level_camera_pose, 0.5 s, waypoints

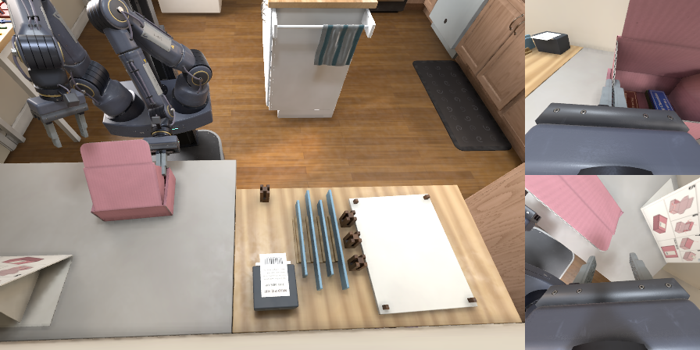R -523 572 460, -15 93 -33, -51 -36 -78, 62. L -319 731 447, 13 21 -97, -99 -3 -14, 2. Base. Camera 839, 1 86 51, 100 -2 0
R369643365485593467449464422062 L420683362513521403401497486002 B500500500

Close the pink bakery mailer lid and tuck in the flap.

R395639357500597477502477403062 L420683362513521403401497486000
